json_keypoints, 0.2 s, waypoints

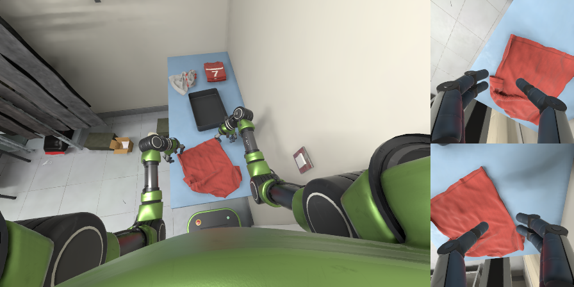R 542 -135 997, -1 0 -100, -4 -100 0, 47, tips 0 -32 146, 12 32 146, -12 31 147. L 479 159 1000, -1 0 -100, 54 -84 -1, 46, tips 0 32 146, 12 -31 146, -12 -31 146. Base. Head -8 62. Camera 97 -9 1818, 46 -7 -88, -14 -99 0
{"right": {"points": [542.4, -134.9, 1116.8, 542.9, -101.5, 996.8, 540.1, -168.3, 996.8], "thumb": [0.0, -32.4, 145.6], "index": [11.5, 31.5, 146.4], "middle": [-11.5, 31.4, 146.7]}, "left": {"points": [479.6, 158.2, 1120.2, 496.6, 130.6, 1000.0, 460.6, 186.5, 1000.5], "thumb": [0.0, 32.3, 145.9], "index": [11.5, -31.3, 146.4], "middle": [-11.5, -31.3, 146.5]}, "base": [0.0, 0.0, 0.000], "head": [-0.142, 1.083]}

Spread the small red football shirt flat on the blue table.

{"right": {"points": [595.8, -111.9, 1124.8, 592.8, -78.7, 1004.8, 598.7, -145.4, 1004.9], "index": [11.5, 30.9, 146.3], "middle": [-11.5, 31.7, 146.7]}, "left": {"points": [521.6, 159.4, 1125.4, 535.8, 130.2, 1005.2, 505.2, 189.7, 1005.7], "thumb": [0.0, 32.4, 146.1], "index": [11.5, -31.8, 147.1], "middle": [-11.5, -31.9, 147.0]}}
